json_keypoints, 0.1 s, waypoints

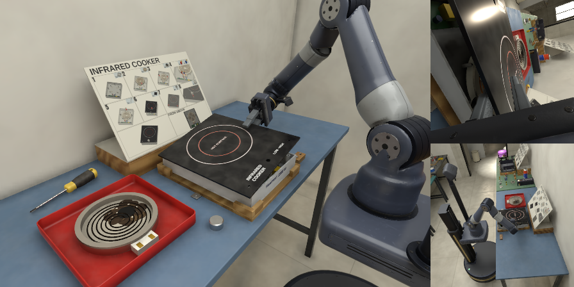R 472 22 112, 0 91 -42, 0 42 91, 28. Base. Camera 41 719 466, 57 -69 -45, -77 -63 0
{"arm": {"points": [472.6, -86.8, 162.9, 472.3, 11.8, 90.4, 472.2, 32.2, 134.1]}, "base": [0.0, 0.0, 0.000]}

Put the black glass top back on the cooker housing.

{"arm": {"points": [472.1, -81.8, 177.2, 472.2, 5.0, 90.3, 471.8, 33.3, 134.2]}, "base": [0.0, -0.1, 0.000]}
